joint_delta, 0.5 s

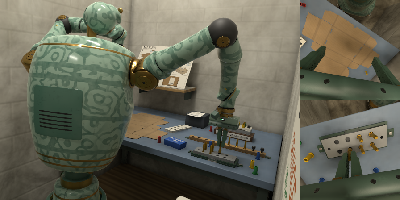R joints 46 131 -82 125 116 -49 21, 178 -554 868, 0 1 -100, 31 95 1, 7. L joints 141 11 -96 108 157 -97 121, 349 -15 1093, 0 0 -100, 0 100 0, 110. Torso joints 256. Base. Camera -804 -456 1203, 96 21 -18, 23 -97 7

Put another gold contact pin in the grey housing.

R494480489495473519512493 B500500500
